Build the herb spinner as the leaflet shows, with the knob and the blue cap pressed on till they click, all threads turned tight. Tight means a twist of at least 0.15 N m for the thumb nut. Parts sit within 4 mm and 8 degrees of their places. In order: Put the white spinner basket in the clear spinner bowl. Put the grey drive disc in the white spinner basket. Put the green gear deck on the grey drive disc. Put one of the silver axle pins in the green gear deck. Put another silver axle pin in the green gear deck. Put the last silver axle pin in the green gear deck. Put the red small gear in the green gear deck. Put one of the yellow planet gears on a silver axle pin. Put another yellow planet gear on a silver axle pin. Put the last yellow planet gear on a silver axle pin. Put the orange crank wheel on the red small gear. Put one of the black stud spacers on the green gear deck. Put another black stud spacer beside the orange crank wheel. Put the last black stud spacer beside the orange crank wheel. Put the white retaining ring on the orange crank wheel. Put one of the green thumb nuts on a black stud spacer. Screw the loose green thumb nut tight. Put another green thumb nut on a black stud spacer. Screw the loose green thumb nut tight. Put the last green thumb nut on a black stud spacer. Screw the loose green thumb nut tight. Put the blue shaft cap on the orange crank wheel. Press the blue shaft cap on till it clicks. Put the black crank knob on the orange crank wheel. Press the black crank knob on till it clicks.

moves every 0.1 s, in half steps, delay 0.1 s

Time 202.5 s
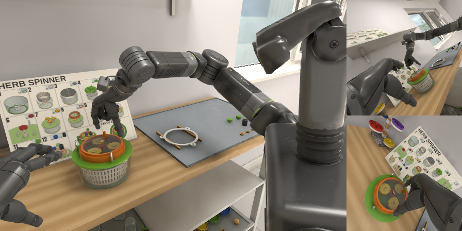C524 R457578401500600500412500547046t515503626i515586626m506543574r490540567l479539559e536540444 L442573330512564576490577437096t515512623i521394624m504394625r487393622l472396602e482560221

R602498559t500504499i500489500
R602502559t500509500i500490500
R600504559t500511500i500494500
R602506559t500510500i500496500e604530542
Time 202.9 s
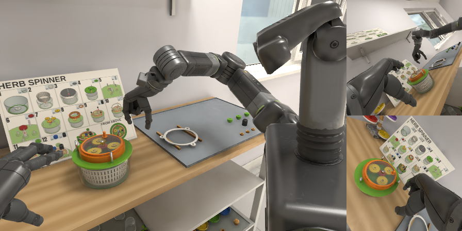C524 R477578412499600500412499547032t515512625i515573626m506543574r490540567l479539559e555545456 L442572330512564576490577437096t515512623i521394624m504394625r487393622l472396602e482560221

R602508559t500510500e609534536
R602510559t500501500i500495499r500500499
R600514559500502498500t500499500i500499500
R598514558t500504500
